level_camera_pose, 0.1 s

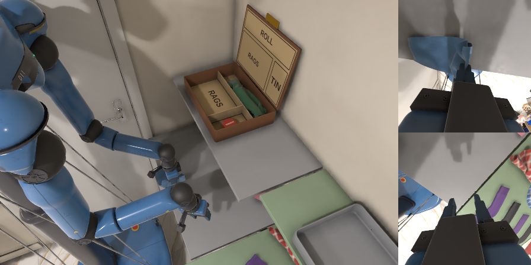R -45 1012 450, 24 97 10, 94 -21 -25, 45. L -184 1116 672, -1 100 0, 35 1 -93, 3. Base. Camera 1196, -4 75 65, 100 5 0
R489753363524597510594479475045 L454779418499600500535501407003 B500500500

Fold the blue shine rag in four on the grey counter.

L455781415500600500535500406000
